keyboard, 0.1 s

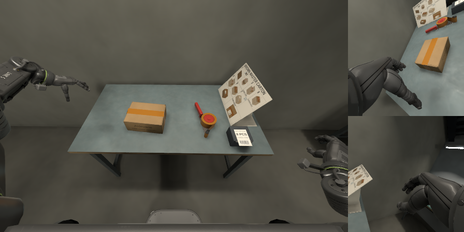R 502 416 216, 27 72 63, 60 -64 48, 30, tips 13 18 104, 20 60 105, 5 61 105, -8 34 56, -18 33 50. L -477 421 495, 2 100 2, -64 3 -77, 81, tips 13 11 103, 18 -89 104, 3 -90 106, -11 -90 102, -23 -88 85. Base. Head 0 50. Camera 768, 0 77 64, 100 0 0

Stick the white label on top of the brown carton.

R> a10 r12 w11 i2 q4 l3
